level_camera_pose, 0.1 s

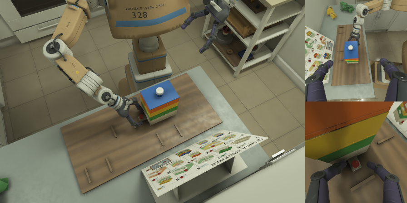R -65 943 452, 60 80 -3, -4 0 -100, 48, tips 0 -31 146, 0 33 146. L 141 585 594, -60 75 -28, -43 0 90, 112, tips 0 65 146, 0 -64 147. Base. Camera 988, -1 87 49, 100 1 0
R484736363560580497496500400048t500500500i500500500 L535646398440575472457500590112t500500500i500500500 B500500500

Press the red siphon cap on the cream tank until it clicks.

R484734363560580497496500400052t500497500i500501500
